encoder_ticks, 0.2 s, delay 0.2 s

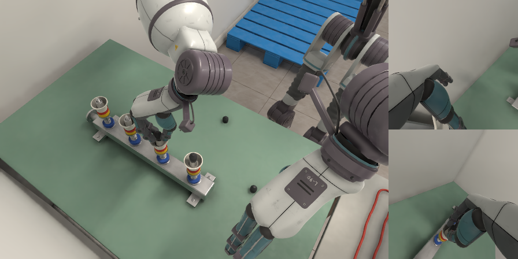R joints 99 29 -95 99 53 -105 127, 728 -94 189, 0 2 -100, 53 -85 -2, 9, tips 22 40 153, 34 68 154, 9 70 154. L joints 66 43 -34 112 43 -95 39, 730 243 324, 0 0 -100, -100 0 0, 119, tips 21 13 152, 30 -130 154, 6 -130 154. Torso joints 523. Base. Camera 900 271 794, -35 -43 -83, -77 64 -2
3173,2380,972,3178,2651,855,3491,9,22,40,153,34,68,154,9,70,154,2801,2539,1663,3319,2532,968,2494,119,21,13,152,30,-130,154,6,-130,154,523,0,0,2048

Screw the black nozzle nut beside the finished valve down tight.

3197,2320,948,3077,2794,766,3727,11,23,39,153,34,70,154,9,72,154,2801,2538,1663,3321,2532,967,2495,119,21,13,152,30,-130,154,6,-130,154,522,0,0,2048
